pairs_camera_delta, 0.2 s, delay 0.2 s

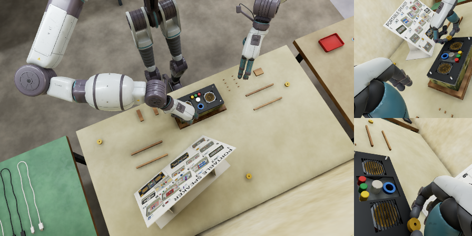R 30 -1 1166, -1 32 95, 93 35 -11, 7, tips 17 38 133, 32 76 136, 9 55 89. L 300 -252 1123, 2 31 95, 19 -93 30, 119, tips 21 14 152, 29 -129 154, 6 -130 155. Base. Camera 1185, -1 -31 -95

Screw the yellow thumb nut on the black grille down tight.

R: position x=+0 y=-1 z=+0 grip=+3 thumb thumb_x=+7 thumb_y=-2 thumb_z=+0 index index_x=-6 index_y=+3 index_z=+0 middle middle_x=+0 middle_y=+0 middle_z=+0 | L: position x=+0 y=+0 z=+0 thumb thumb_x=+0 thumb_y=+0 thumb_z=+0 index index_x=+0 index_y=+0 index_z=+0 middle middle_x=+0 middle_y=+0 middle_z=+0 | base forward=+0 left=+0 turn_left=+0.0
